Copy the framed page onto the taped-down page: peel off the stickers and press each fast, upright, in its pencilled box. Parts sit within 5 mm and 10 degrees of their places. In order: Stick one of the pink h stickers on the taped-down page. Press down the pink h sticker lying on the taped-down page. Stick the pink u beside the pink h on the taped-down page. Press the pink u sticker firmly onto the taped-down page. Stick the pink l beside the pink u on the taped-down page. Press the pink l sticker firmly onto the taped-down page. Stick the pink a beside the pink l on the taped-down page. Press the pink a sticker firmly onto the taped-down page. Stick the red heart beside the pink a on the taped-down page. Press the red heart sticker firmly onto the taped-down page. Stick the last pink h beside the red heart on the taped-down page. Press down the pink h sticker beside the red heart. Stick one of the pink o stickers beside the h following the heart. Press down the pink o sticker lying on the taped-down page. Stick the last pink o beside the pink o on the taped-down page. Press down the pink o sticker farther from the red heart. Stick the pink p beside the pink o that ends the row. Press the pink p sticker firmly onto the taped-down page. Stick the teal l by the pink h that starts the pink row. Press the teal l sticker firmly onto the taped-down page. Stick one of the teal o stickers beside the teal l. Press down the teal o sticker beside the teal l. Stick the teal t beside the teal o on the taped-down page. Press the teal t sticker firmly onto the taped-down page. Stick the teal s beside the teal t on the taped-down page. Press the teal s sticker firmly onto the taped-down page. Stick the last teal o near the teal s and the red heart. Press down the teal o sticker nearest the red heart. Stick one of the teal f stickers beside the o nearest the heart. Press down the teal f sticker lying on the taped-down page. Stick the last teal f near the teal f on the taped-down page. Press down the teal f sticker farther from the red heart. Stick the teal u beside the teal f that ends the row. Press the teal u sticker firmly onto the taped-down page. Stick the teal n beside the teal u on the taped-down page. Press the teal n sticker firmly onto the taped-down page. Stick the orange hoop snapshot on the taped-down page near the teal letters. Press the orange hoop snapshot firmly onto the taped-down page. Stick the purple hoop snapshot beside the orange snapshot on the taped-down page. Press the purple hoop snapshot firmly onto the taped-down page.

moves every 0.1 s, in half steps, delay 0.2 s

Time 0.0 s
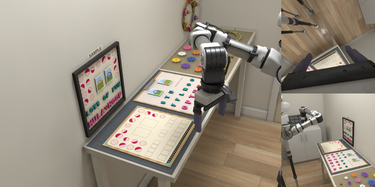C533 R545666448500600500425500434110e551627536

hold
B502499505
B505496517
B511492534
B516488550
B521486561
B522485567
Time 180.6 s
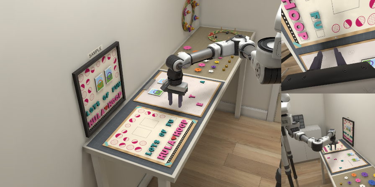C533 R526727563499600500412500547039e608670597

R537500606
R537500606
R537500604
R536502601
R533506591e530500495
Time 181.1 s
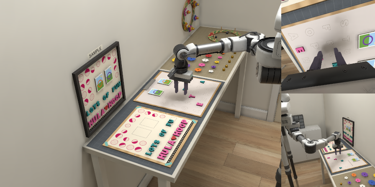C533 R536727591499600500412500547039e625667597

R526508568e518506496
R517506545
R507504523
R502502508
hold
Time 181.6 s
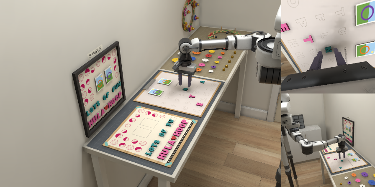C533 R542729609499600500412499547039e632667596

hold
R500516500500500498500
R500530500
R502532500
R502524500
R500516500
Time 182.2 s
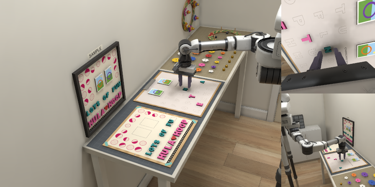C533 R542732609500600500412500547039e631668596

R500512500
hold
hold
R500498500500500500480
hold
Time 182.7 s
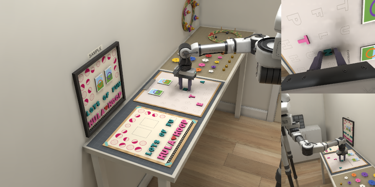C533 R542736609500600500412500547039e631670596

hold
hold
hold
hold
hold
R500490500500500500493
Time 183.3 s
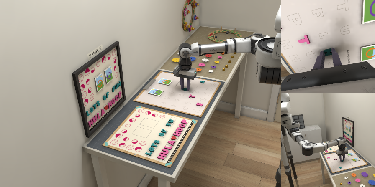C533 R542736609500600500412500547024e631670596

R499478496500500500504
R495470489
R490468476
R483470453
R476478432
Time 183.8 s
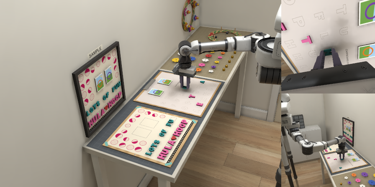C533 R542731608500600500412500547024e631668596

R470488415e474504504
R468496407e466510504
R467500403e458512504
R467502401
R467500401
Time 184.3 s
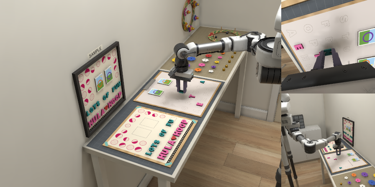C533 R535727588500600500412500547024e626667597

R467500403
R465500403
R465500403e429512496
R469504409e433516493
R473506418e439514492
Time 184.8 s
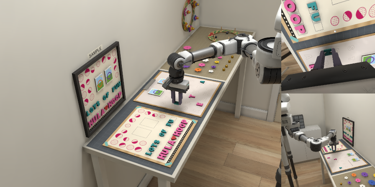C533 R526727563501600500412500547024e612668598

R479508437e449508491
R486506456e466508494
R493504479
hold
R500500500
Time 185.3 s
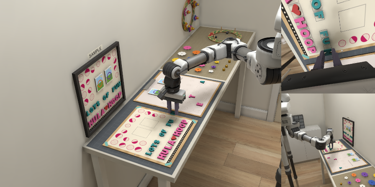C533 R521729546501600500412501547024e597671596

hold
R500502500
R500514500
R500528500
R500530500
R502524500
R500516498500500502500
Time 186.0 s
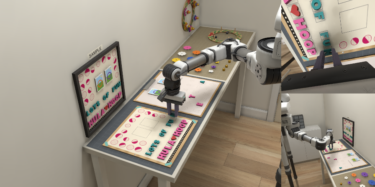C533 R521732546500600500412501547024e597673595

R500512500
hold
R500504500
hold
R500504500500500500510
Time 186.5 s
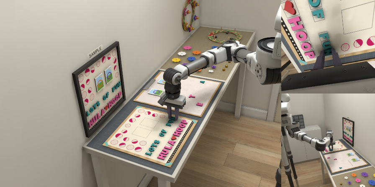C533 R521736546500600500412500547024e597675595

R500504500500500500508
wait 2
R500504500
hold
R500498500
R500490500
R500482500
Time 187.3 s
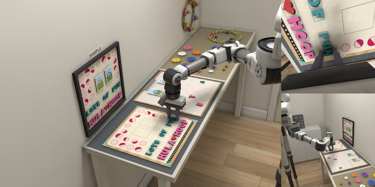C533 R521736546500600500412500547032e597675595

R500488500
R500498500
R500504500
R500502500500500500480
hold
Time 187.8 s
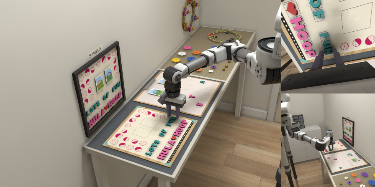C533 R521734546500600500412500547032e597674595

hold
hold
hold
hold
hold
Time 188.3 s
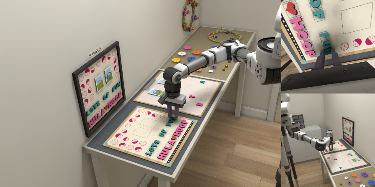C533 R521734546500600500412500547015e597674595

R500502500
R500504500
R500504500
R500504500
R500504500
hold
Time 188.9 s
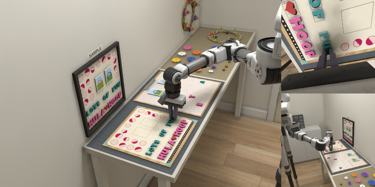C533 R521735546500600500412500547012e597674595

hold
R500496500
R500486502500500500540
R499472515500500500540
R497466531500500500540
R495470557500500500540e524486507
R494480581500500500540
R494488600500500500539
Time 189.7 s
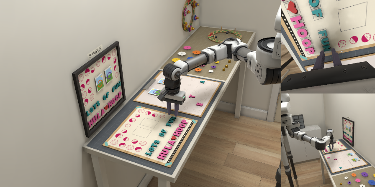C533 R521730549500600500412500547031e598671596

R495496610
R494500614
R492500615
R492500617e513496501
R494500616e506498501
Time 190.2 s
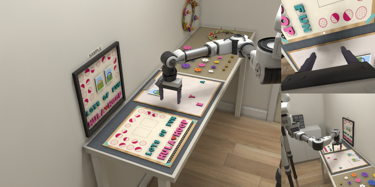C533 R519727574500600500411500546085e607668597

R494500614e498496500
R494500614
R494500614
R493500612
R492502607502500500500
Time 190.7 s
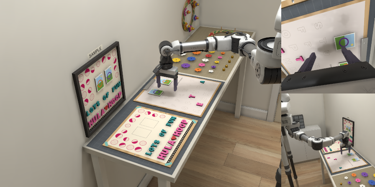C533 R517727604500600499411500546085e608666598

R492506596
R495506575
R497506550
R498504525
hold
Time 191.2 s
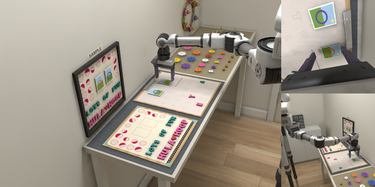C533 R515728629500600500411500546085e600665597

hold
hold
R500516500
R500530500
R500534500
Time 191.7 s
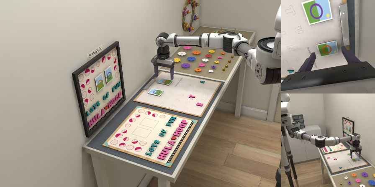C533 R515729633500600500411500546085e598665597

R502526500
R501518498
R500510500
R500504500
R500502500
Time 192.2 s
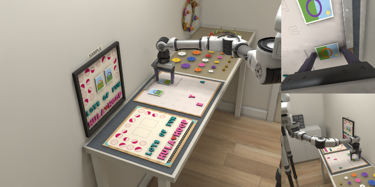C533 R515735633500600500411500547085e598668596

R500500500500500500474
R500500500
hold
hold
hold
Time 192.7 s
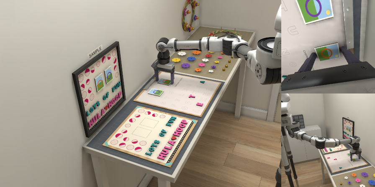C533 R515736633500600500411500547084e598668596

hold
R500498500
R500488500
R500476498
R495468487
R491466471
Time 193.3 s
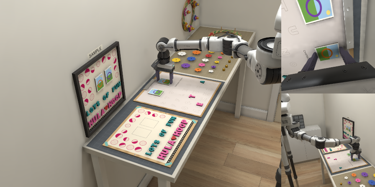C533 R515735633500600500411500547071e598668596

R483472444
R476478421e500502500
R469488400e498506499
R466496391
R466502387
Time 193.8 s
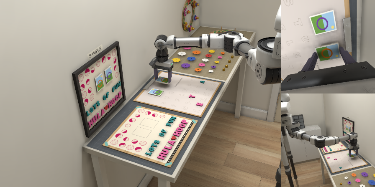C533 R512728622500600501411500547071e599665597

R464500387
R466500387
R466500387
R466500387
R466500387e451512485
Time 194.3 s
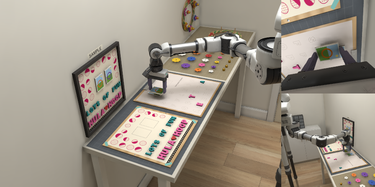C533 R503727593500600501411500547071e594666596

R466500387
R466500387
R466500387
R466500387
R466500389
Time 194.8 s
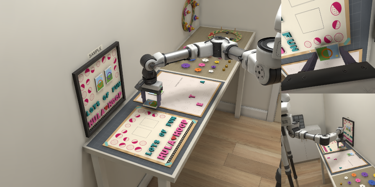C533 R495727564500600500412500547071e581667592

R466500389
R467502395e435510458
R470506404
R477508427
R486508450
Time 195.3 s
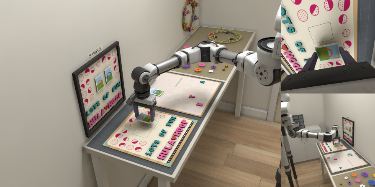C533 R486727535501600500411500546071e563668582

R492504475
hold
hold
hold
R502514500
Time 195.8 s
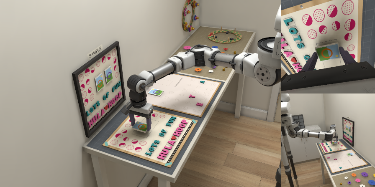C533 R483729524500600500411500547071e556669577

R501530498
R500532500500500502500
R500524500
R500516500
R500512500
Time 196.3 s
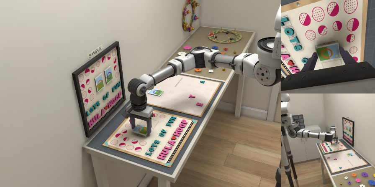C533 R483734523500600500411500547071e556671576

R500506500
R500504500
hold
R500502500500500500510
R500502500500500500509
hold
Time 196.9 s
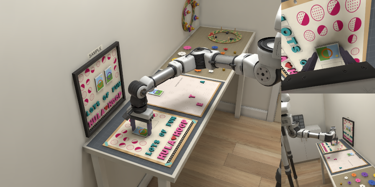C533 R483736523500600500411500547071e556673576

hold
hold
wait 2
R500490500
R500484500
hold
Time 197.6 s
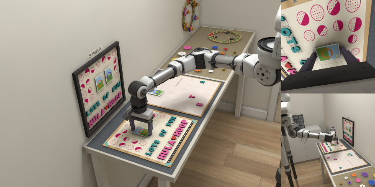C533 R483736523500600500411500547080e556673576

R500498500
hold
R500502500500500500460
R500500500500500500460
R500500500500500500460
R500500500500500500460
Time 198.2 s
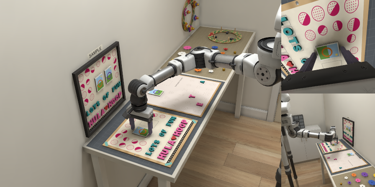C533 R483734523500600500411500546080e556672576

R500500500500500500474
hold
hold
hold
hold
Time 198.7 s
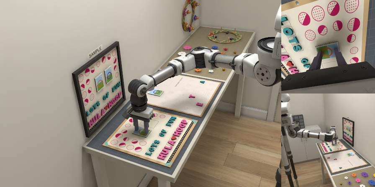C533 R483734523500600500411500546037e556672576

R500502500
R500504500
R500504500
R500504500
hold
R500506500
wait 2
R500496500
R500486502500500500540
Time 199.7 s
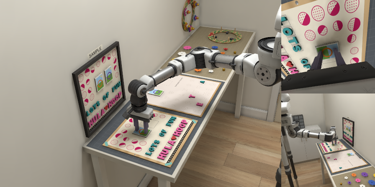C533 R483735523500600500411500547037e556672576

R503472514500500500540
R507466529500500500540
R513470555500500500540
R518478578500500500536e545492535
R522488595e556498538
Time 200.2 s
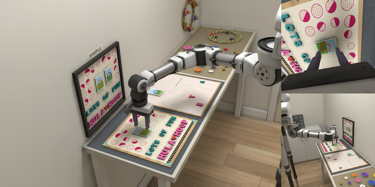C533 R484729527500600500411500546056e558669578

R524496605e560500537
R525500609
R525502609
R525500609
R525500609
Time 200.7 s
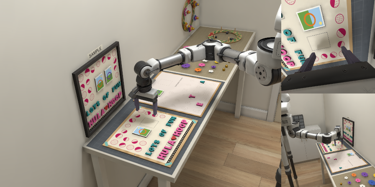C533 R490727553500600500411500546085e572668588

R526500611
R525500609
R525500609
R525502607e531504509
R524504603
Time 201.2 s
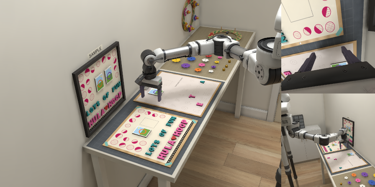C533 R496727581500600500411500546085e585666593

R521506592
R517506572
R511508547
R505506523
hold
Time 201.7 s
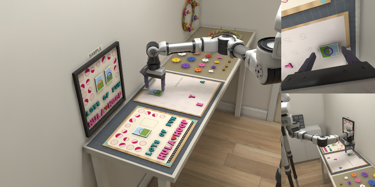C533 R501728604499600500411500546085e591666595

hold
hold
R500514500
R500528498
R500534498
R500526500
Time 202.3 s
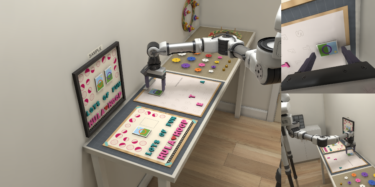C533 R502731606500600500411500547085e592667595

R500518500
R500510500
hold
hold
R500500500500500498474
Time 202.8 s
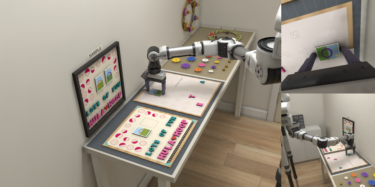C533 R502736606499600500411500547085e591670595

hold
hold
hold
hold
hold
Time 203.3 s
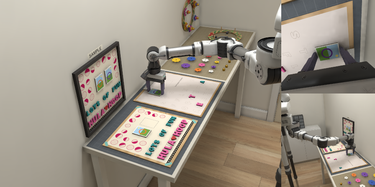C533 R502736606500600500411501547072e591669595

R500498500
R500488500
R500476498
R499468488
R496466474
R491470451
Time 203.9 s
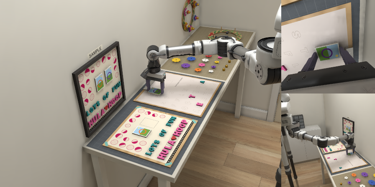C533 R501734606500600500411500546071e591668595

R488478429
R486490411
R484496403
R483500399e480510492
R485500399e473512490
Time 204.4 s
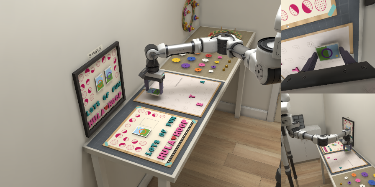C533 R499727592500600500411500547071e590665595

R485500399
R483500401
R483500399
R483500401
R484504405
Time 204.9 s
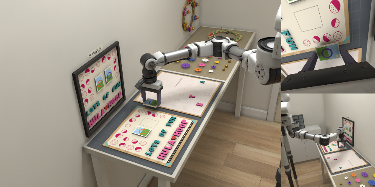C533 R495727566501600500411500546071e582667592

R486506415500500502500
R491508434
R494506456e478512487
R497504478
hold
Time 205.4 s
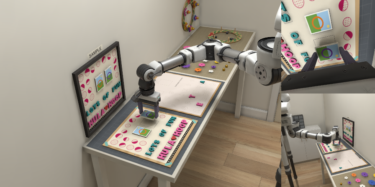C533 R492728543500600501411500546071e571668587

hold
hold
R500516500
R500530500
R500532498
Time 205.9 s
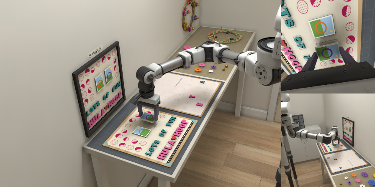C533 R492729540500600500411500547071e570669586

R500524500
R500516500
R500512500
hold
R502504500
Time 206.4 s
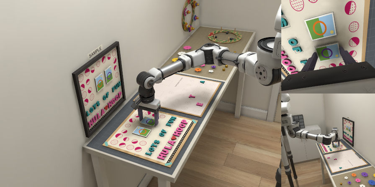C533 R492735540500600500412500547071e570672586

hold
R500502500500500500510
R500502500500498500509
hold
R500502500500500500500
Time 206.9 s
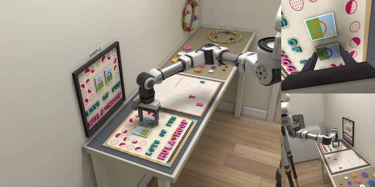C533 R492736540500600500411500546071e570673585

hold
hold
R500498500
R500490500
R500482500
hold
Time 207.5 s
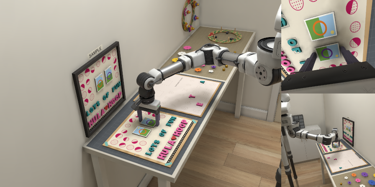C533 R492736540500600500411500546080e570673585

R500498500
hold
R500502500500500500460
R500502500500500500460
R500500500500500500460
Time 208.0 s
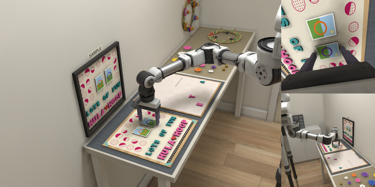C533 R492734540500600500411500546080e570672586

hold
R500500500
R500500500500500500468
hold
hold
hold
